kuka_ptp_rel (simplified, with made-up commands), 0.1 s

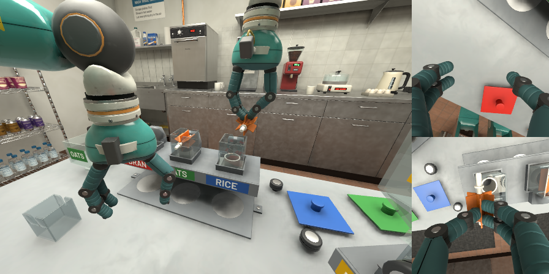R joints 91 41 -67 80 90 -94 -7, 522 -93 264, 2 1 -100, 43 90 2, 0, tips 0 -7 145, 12 8 146, -12 8 146. L joints 77 50 -75 112 -101 84 -1, 394 120 139, 1 1 -100, 18 -98 0, 73, tips 0 46 145, 12 -45 147, -12 -45 147. Torso joints 487. Base. Head 0 23. Camera 201 0 340, 92 0 -39, 0 -100 0

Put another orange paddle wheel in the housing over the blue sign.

R: PTP_REL {A1 0.43, A2 -1.95, A3 -0.23, A4 -2.20, A5 0.45, A6 -0.49, A7 -2.14}
L: PTP_REL {A1 -1.03, A2 -0.99, A3 -0.63, A4 3.46, A5 -1.75, A6 0.74, A7 7.64}
L: GRIP(73.6)
